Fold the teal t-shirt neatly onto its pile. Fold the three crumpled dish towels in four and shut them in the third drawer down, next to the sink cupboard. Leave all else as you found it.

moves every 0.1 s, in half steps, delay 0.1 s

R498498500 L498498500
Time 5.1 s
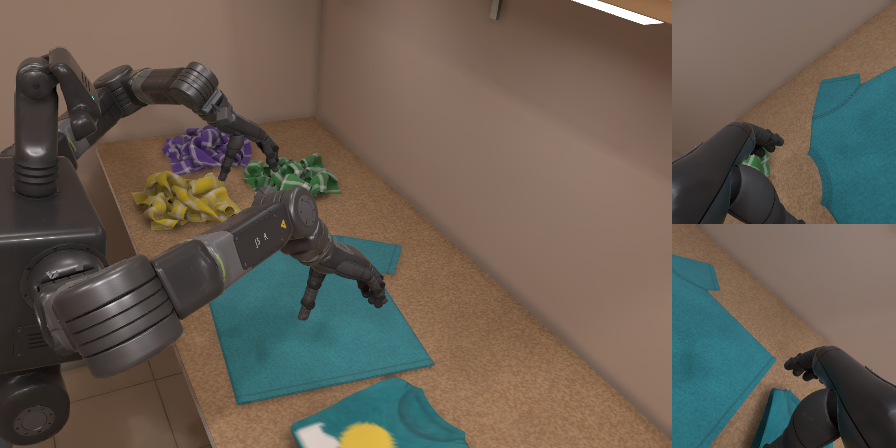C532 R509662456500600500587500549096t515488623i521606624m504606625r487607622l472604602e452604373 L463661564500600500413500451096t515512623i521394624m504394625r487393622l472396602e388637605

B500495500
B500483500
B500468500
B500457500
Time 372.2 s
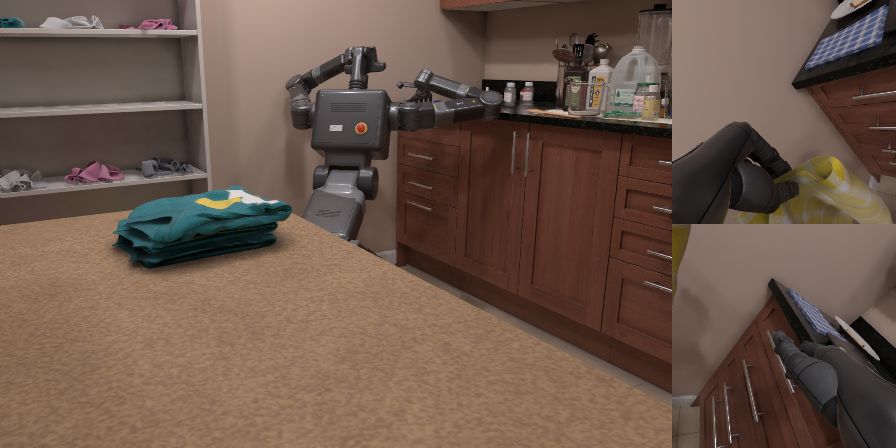C516 R593561943503596529511470595000t565595580i523581605m505584611r486579606l469569591e653547865 L532541969506598521473522406000t516462625i519447626m504447625r488453621l472451609e456531964

hold
hold
hold
hold
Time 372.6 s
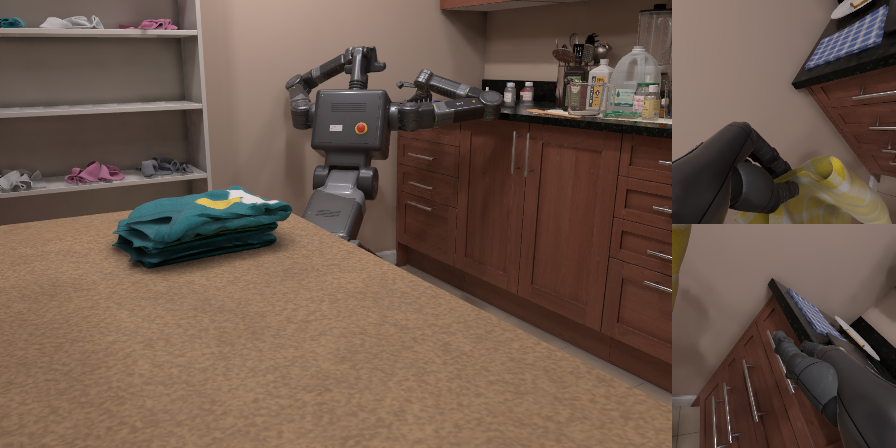C516 R593561943503596529511470595000t565595580i523581605m505584611r486579606l469569591e653547865 L532541969506598521473522406000t516462625i519447626m504447625r488453621l472451609e456531964

hold
hold
hold
hold
hold
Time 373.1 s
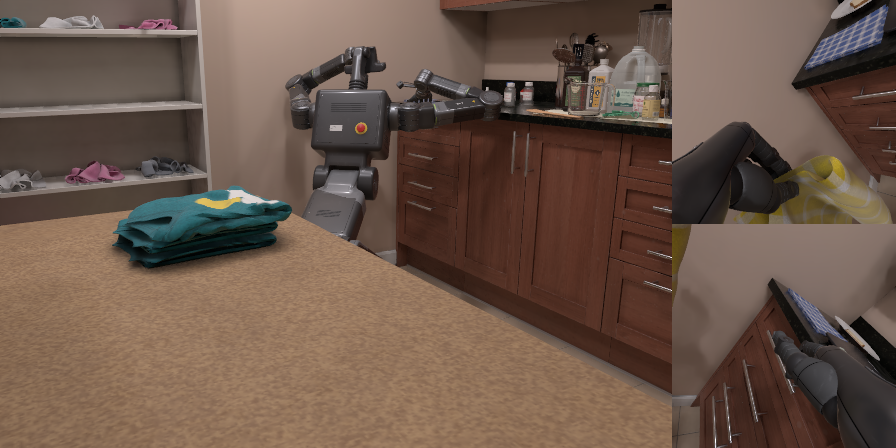C516 R593561943503596529511470595000t565595580i523581605m505584611r486579606l469569591e653547865 L532541969506598521473522406000t516462625i519447626m504447625r488453621l472451609e456531964

B499500499
B490503499
B475506500
B461510500
B453512500
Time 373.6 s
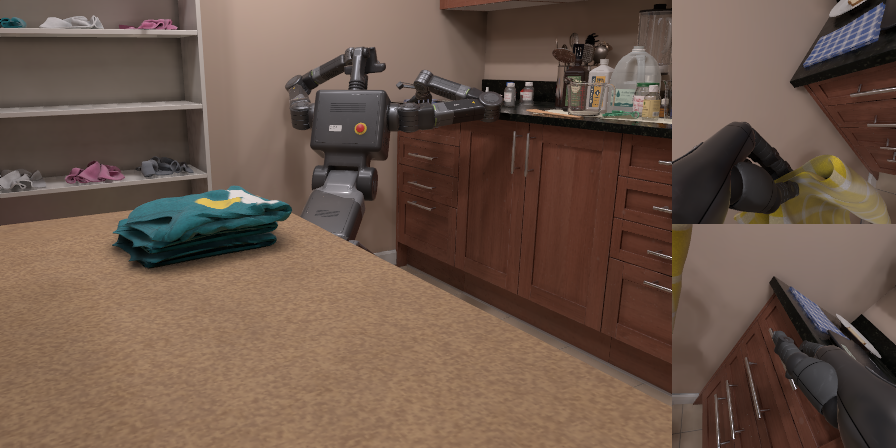C516 R592562940503596529511471595000t565595580i523581605m505584611r486579606l469569591e651547861 L531541966506598520473521406000t516462625i519447626m504447625r488453621l472451609e454531960

B453512500
B462510500
B477506500
hold
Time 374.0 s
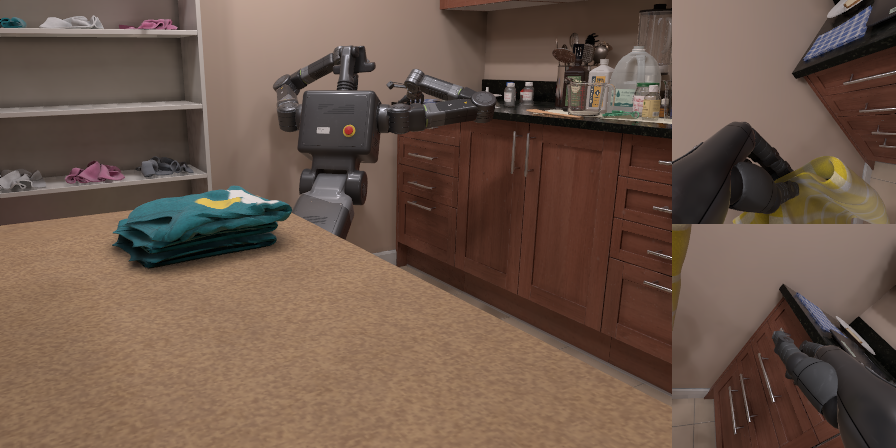C516 R580561921504595530511470595000t565595580i523581605m505584611r486579606l469569591e640547844 L519540947507597522473523406000t516462625i519447626m504447625r488453621l472451609e444531943

hold
hold
R496494496
hold
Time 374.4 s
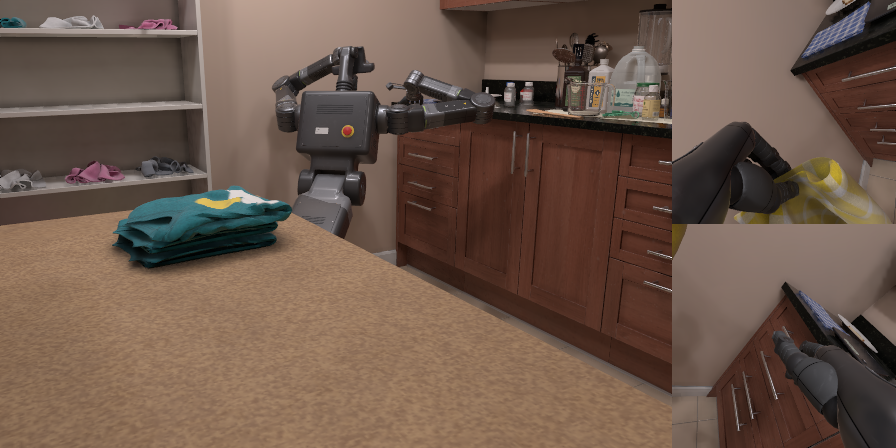C516 R580562922503596529511471595000t565595580i523581605m505584611r486579606l469569591e639547843 L519541947506598521473521406000t516462625i519447626m504447625r488453621l472451609e443532942

hold
hold
hold
hold
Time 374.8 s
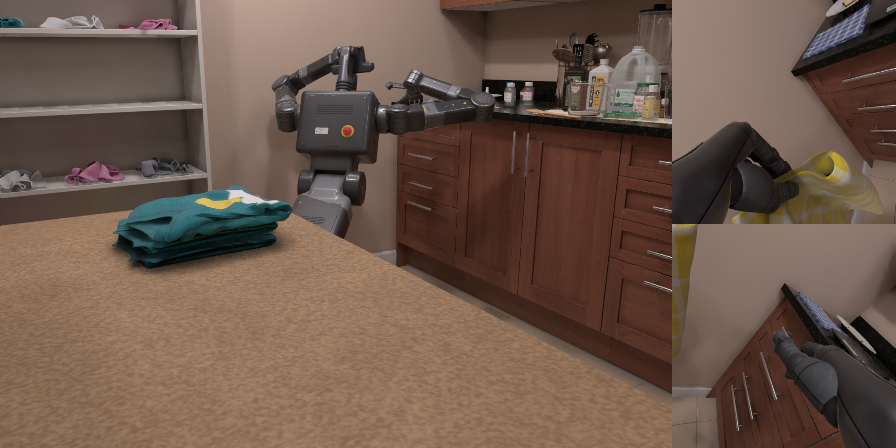C516 R580561921503595530511470595000t565595580i523581605m505584611r486579606l469569591e639547843 L519541946506598521473522406000t516462625i519447626m504447625r488453621l472451609e443531941

hold
hold
hold
hold
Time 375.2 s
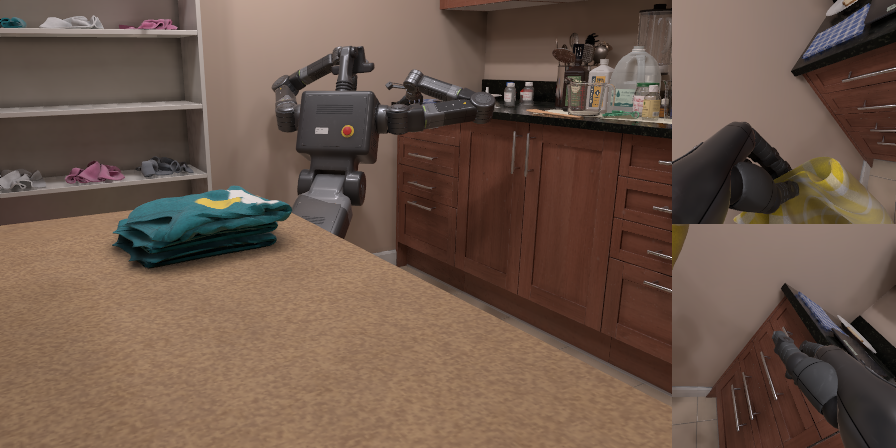C516 R580561921503596529511470595000t565595580i523581605m505584611r486579606l469569591e639547843 L519541946506598521473522406000t516462625i519447626m504447625r488453621l472451609e443531941

R498500502
R496516514504506498500 L498500500502502500500
R494532526510514496500 L500502502504502498500e490494496
R494540532512516496500 L500502506504502498500e480488494
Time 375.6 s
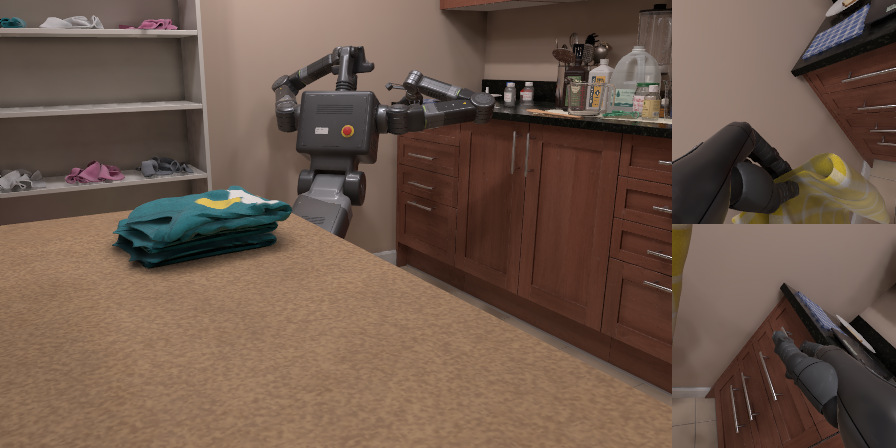C516 R580563922504595531513469594000t565595580i523581605m505584611r486579606l469569591e639547844 L519541946506597522472523407000t516462625i519447626m504447625r488453621l472451609e443531941

R494542536512516496500 L498500506506504498500e482492494
R494546538514518494500 L498502504506504498500e486498496
R494548540514520494500 L500502504506504496500e482498496
R496556546514522494500 L500504504506504496500e482496494
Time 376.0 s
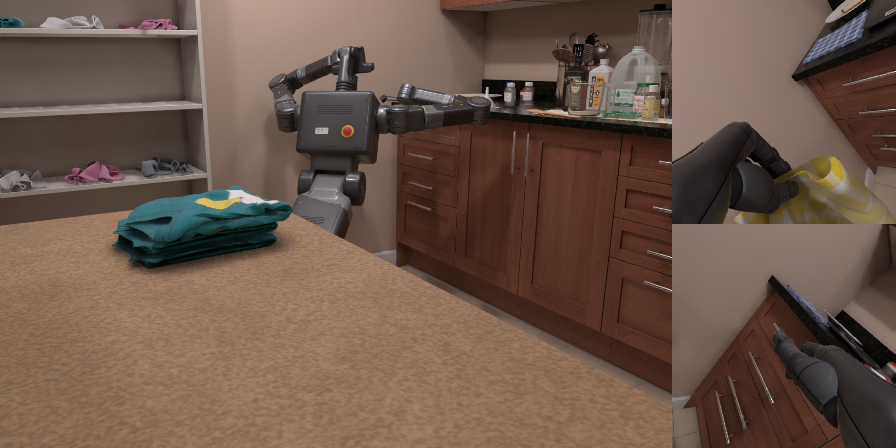C516 R579572931512592538523460589000t565595580i523581605m505584611r486579606l469569591e637551854 L519542948508596525470527408000t516462625i519447626m504447625r488453621l472451609e439529940

R496560550516522492500 L500504506506504498500
R496566552518524492500 L502504506506504498500
R498568554520526492500e462548564 L502502506508504496500e482494494
R500572556520526492500e456550560 L500504506508504496500e476490490
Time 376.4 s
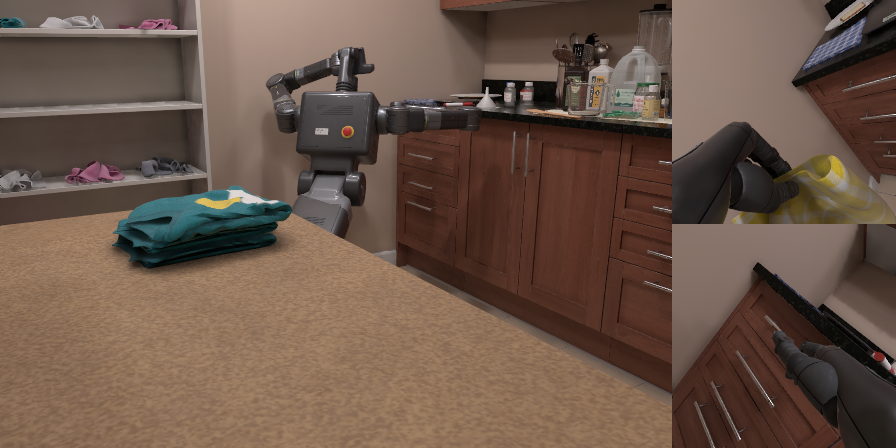C516 R579586942523586545536449578000t565595580i523581605m505584611r486579606l469569591e632561869 L520543950511595529468531410000t516462625i519447626m504447625r488453621l472451609e436529940

R502572556520526490500e454554558 L498504506508504496500
R504578558518524488500e452556554 L502508508508506496500e486508500
R504574558514520488500e452550546 L502506510508506498500
R506572556514518488500e450546540 L502500506508504498500
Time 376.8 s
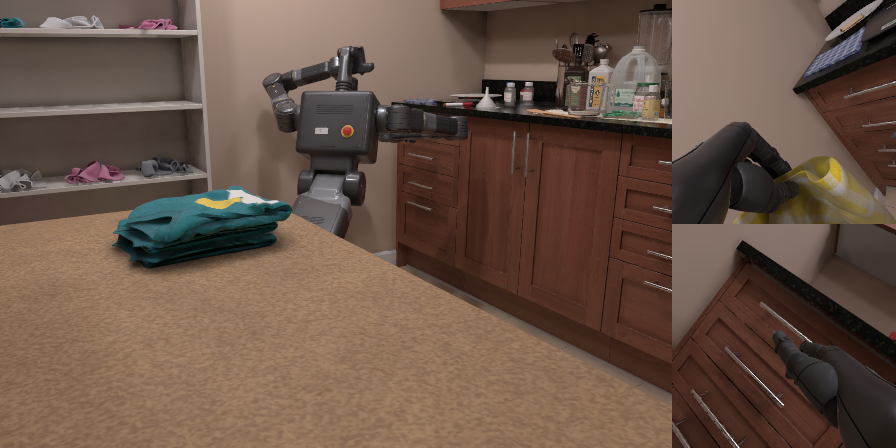C516 R580603955538577551545436562000t565595580i523581605m505584611r486579606l469569591e622572881 L521545952515593534466537414000t516462625i519447626m504447625r488453621l472451609e432528939

R508572554512518488500e448548536 L502504506508504496500
R508568552512516488500e446546532 L502504508508504496500
R508566548512516490500e446544530 L500504506506504498500
R510562546510514490500e444542526 L502504504506504498500
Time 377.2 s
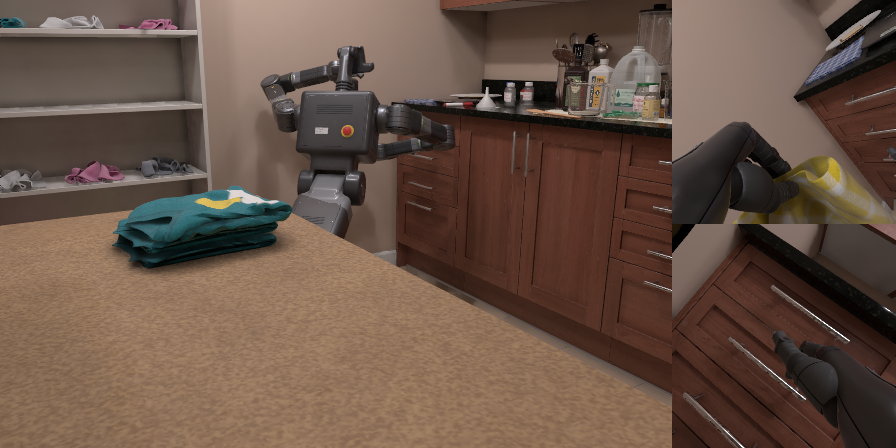C516 R582617966550570551547428552000t565595580i523581605m505584611r486579606l469569591e611582889 L521545954517590539465543417000t516462625i519447626m504447625r488453621l472451609e430530939

R512558542508514492500e444540522 L502504504506504498500
R512550540510512492500e444536520 L502500504506504498500
R510548536508512492500e442536518 L500502504506502498500
R510544534508512494500e438534514 L502502504506502496500
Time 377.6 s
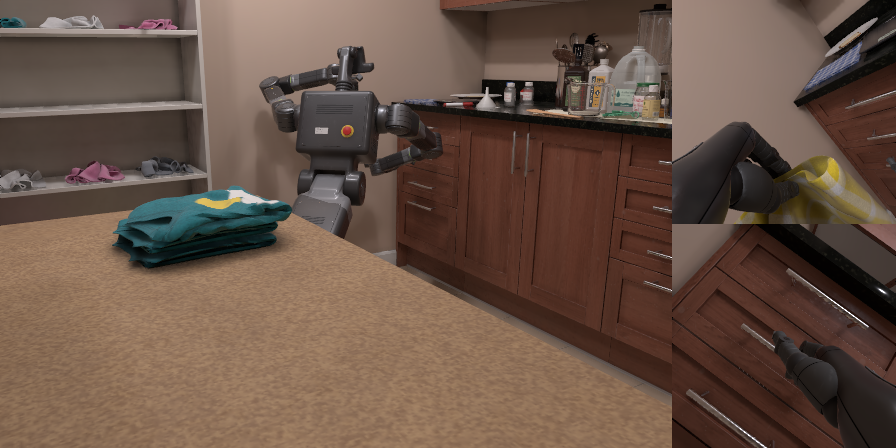C516 R585632977562561550546421539000t565595580i523581605m505584611r486579606l469569591e599591895 L522547956520588543462547420000t516462625i519447626m504447625r488453621l472451609e429532939

R510538530508510494500e440528512 L502502502
R506522516 L500500500502502500500
hold
hold
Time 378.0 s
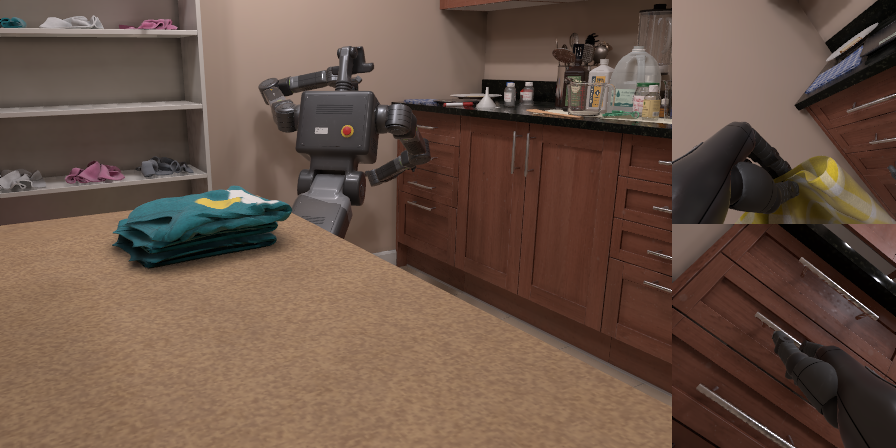C516 R587640983568555548545417533000t565595580i523581605m505584611r486579606l469569591e588597897 L522548957522587545462550422000t516462625i519447626m504447625r488454621l472451609e428534939

hold
hold
hold
R502498498 L502498498
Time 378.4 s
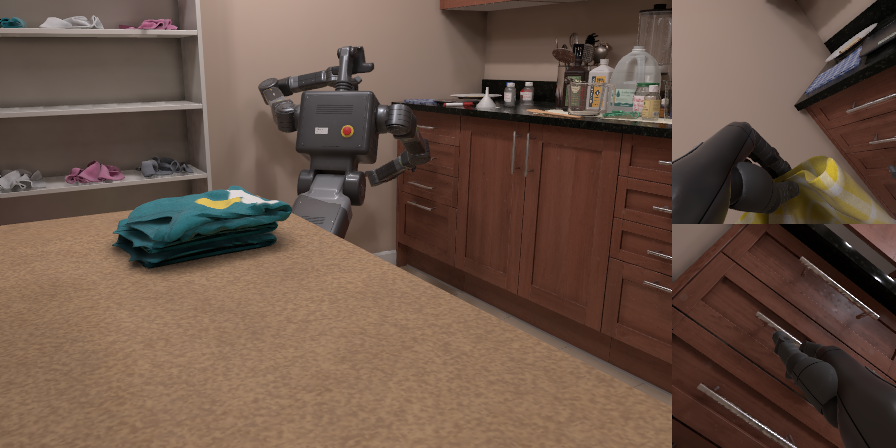C516 R587640983567556548545417533000t565595580i523581605m505584611r486579606l469569591e588597897 L522548957522587545462550422000t516462625i519447626m504447625r488454621l472451609e428534939

hold
hold
hold
hold
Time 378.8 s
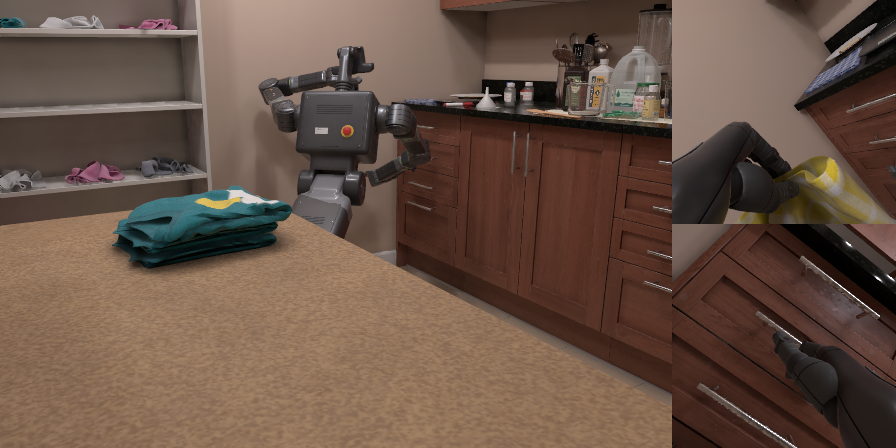C516 R587640983567556548545417533000t565595580i523581605m505584611r486579606l469569591e588597897 L522548957522587545462550422000t516462625i519447626m504447625r488454621l472451609e428534939

hold
R500510498e498536484 L502506500e514540516
R498532498498500502500e498596462 L504526502e538604538
R498552498e496640450 L504546506498500500500e556646550
